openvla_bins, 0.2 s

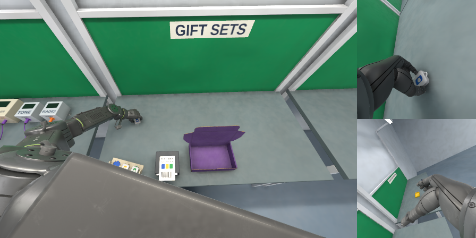R 546 -29 183, 32 -54 78, 94 27 -20, 81, tips 13 -10 103, 18 89 104, 3 90 105, -11 90 102, -24 88 86. L -272 9 858, -8 37 93, -93 31 -20, 20, tips 13 -16 105, 13 -62 105, 5 -37 58, -8 -34 53, -18 -33 48. Base. Head 17 57. Camera 744, 0 -54 -84

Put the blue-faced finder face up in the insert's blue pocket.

128 128 128 128 128 128 255 128 128 128 128 128 128 128 128 128 128 128 128 128 128 128 128 121 117 128 128 128 18 128 128 128 128 128 128 128 128 127 128 128 127 129 128 127 128 128 128 128 128
